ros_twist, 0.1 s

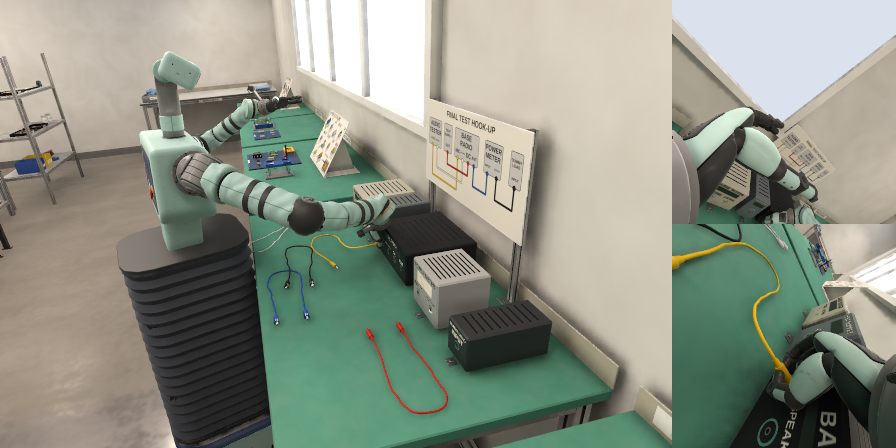R 535 -299 886, 22 -5 -97, 21 98 0, 0, tips 18 30 89, 16 47 91, 6 38 53. L 464 195 1312, -2 -98 18, -100 2 3, 81, tips 13 10 103, 18 -89 104, 3 -89 105. Base. Camera -135 -1375 1553, 40 82 -42, 88 -46 -7

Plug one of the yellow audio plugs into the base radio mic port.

right_twist: {linear: {x: -0.033, y: 0.013, z: 0.002}, angular: {x: 0.00, y: 0.00, z: 0.00}}
right_gripper: {position: 0.000}
right_thumb: {thumb_x: 0.000, thumb_y: 0.000, thumb_z: 0.000}
right_index: {index_x: 0.000, index_y: 0.000, index_z: 0.000}
right_middle: {middle_x: 0.000, middle_y: 0.000, middle_z: 0.000}
left_twist: {linear: {x: 0.006, y: -0.004, z: -0.002}, angular: {x: 0.00, y: 0.00, z: 0.00}}
left_gripper: {position: 0.081}
left_thumb: {thumb_x: 0.000, thumb_y: 0.000, thumb_z: 0.000}
left_index: {index_x: 0.000, index_y: 0.000, index_z: 0.000}
left_middle: {middle_x: 0.000, middle_y: 0.000, middle_z: 0.000}
cmd_vel: {linear: {x: 0.000, y: 0.000}, angular: {z: 0.00}}
